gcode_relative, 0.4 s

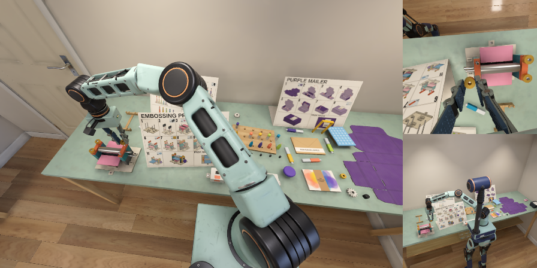R 348 552 183, 0 0 -100, -19 98 0, 25. Base. Head 6 53. Camera -6 143 756, 60 6 -80, 11 -99 0

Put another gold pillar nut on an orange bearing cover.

G91 G1 X5.2 Y11.5 Z-14.2 A-0.3 B-0.2 C7.8 S16.5
